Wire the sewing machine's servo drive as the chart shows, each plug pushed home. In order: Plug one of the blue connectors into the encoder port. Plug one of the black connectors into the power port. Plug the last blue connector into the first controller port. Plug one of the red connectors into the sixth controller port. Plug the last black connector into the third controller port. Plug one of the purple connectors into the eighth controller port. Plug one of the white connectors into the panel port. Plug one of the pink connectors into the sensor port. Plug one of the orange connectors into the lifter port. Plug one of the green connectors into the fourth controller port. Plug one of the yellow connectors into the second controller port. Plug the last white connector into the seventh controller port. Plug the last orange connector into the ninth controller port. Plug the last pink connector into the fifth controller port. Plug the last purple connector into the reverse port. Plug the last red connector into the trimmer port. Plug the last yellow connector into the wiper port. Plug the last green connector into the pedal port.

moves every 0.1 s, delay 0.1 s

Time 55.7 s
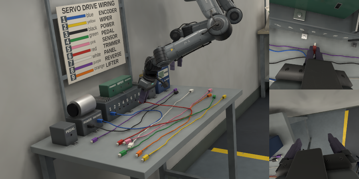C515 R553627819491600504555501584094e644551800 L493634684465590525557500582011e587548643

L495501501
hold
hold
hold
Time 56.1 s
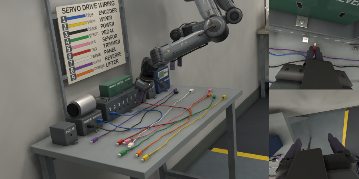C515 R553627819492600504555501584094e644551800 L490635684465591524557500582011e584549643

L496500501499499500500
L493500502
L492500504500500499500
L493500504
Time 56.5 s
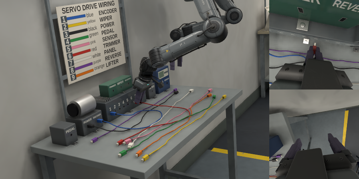C515 R553627819491600504555501584094e644551800 L488635685465591524557500582011e583550644

L493500504
L495500504
L495499505
L494498505
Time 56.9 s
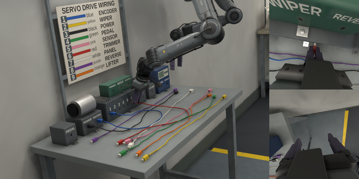C515 R553627819492600504555501584094e644551800 L485635686466591523557500582011e580551645

L494498505
L494498505
hold
hold
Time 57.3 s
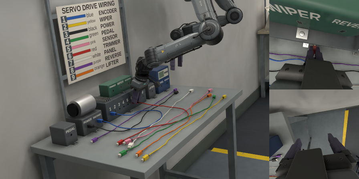C515 R554627818492600504555501584094e644551800 L485635687467592523557500582011e578552646

L493499506502500503500
L491500507503500504500
L490499508503500504500
L488499510503500504500
hold
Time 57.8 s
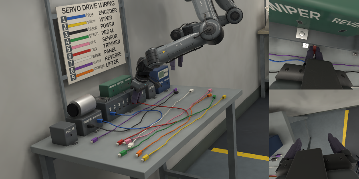C515 R554627818492600504555501584094e644551800 L484635687465591524557500582011e579552646

L492499507502500502500
L497499503501500500500
L502499499499500499500
hold
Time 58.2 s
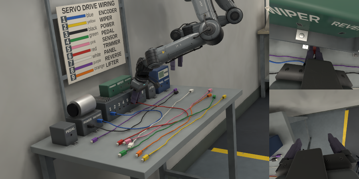C515 R554627818492600504555501584094e644551800 L484635687465591524557500582011e578552646

L502499499
hold
hold
L502499499500500499510
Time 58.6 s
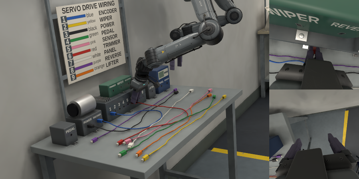C515 R553627819491600504555501584094e644551800 L484635687465591523557501582011e578552646

L502499499500500499506
hold
hold
hold
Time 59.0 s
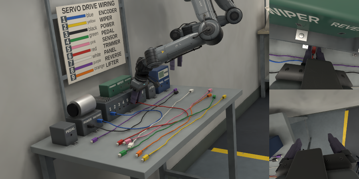C515 R553627819492600504555501584094e644551800 L484635687466591523557500582021e578552646

hold
L502497498
L506492495
L512485494500502500500
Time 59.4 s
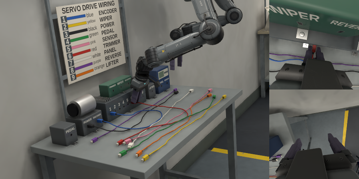C515 R553627819492600504555501584094e644551800 L485634687466591523557500582017e579551645

L519478496500506500500
L525478503500511500503
L529485514500515500500
L529492523501517500505
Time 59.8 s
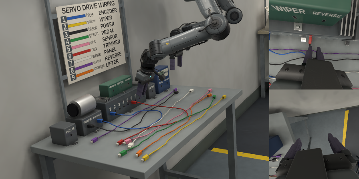C515 R553627818492600504555501584094e644551800 L494625687469591527566500575017e584546640

L528496525501518500500
L525498524500518500500
L523500523500518500500
L522500523500518500504
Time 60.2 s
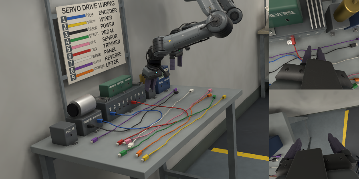C515 R553627819492600504555501584094e644551800 L506623699477591535584500554022e586543637

L522500522500518500500
L521500521501517499500
L521500521501517499500
L520500521500518500503
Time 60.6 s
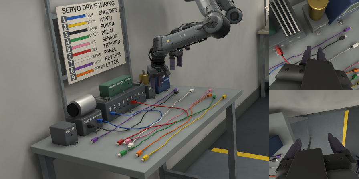C515 R553627819492600504555501584094e644551800 L515623709488591540596500529026e583544636

L521500521500518500500
L522500521500518500500
L522501521500518500500e491508509
L522502521500518500500e492510511
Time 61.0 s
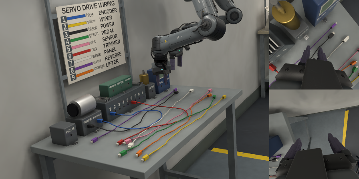C515 R553627819492600504555501584094e644551800 L524624719499591542600500501029e578546637

L523504522500518499500
L524508522500517499500
L524511522500517500500
L524514520501516500500
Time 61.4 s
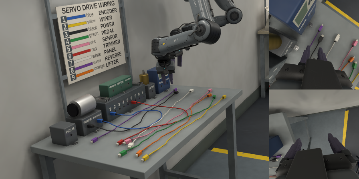C515 R553627819491600504555501584094e644551800 L534626729511591540597500474029e573551642

L520516516500513500500
L515516512500510500500
L510514508500506500500
L507510505500503500500
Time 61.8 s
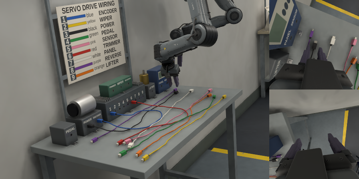C515 R553627819492600504555501584094e644551800 L541633737518591538590500456029e571554648

L504506503
L501503501
hold
hold
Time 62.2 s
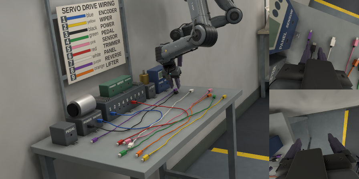C515 R553627819492600504555501584094e644551800 L543636738519591538589500455029e571555650

L500504500500502500500
L499509501500504500500
L499513501500505500500
L500515501500504500500
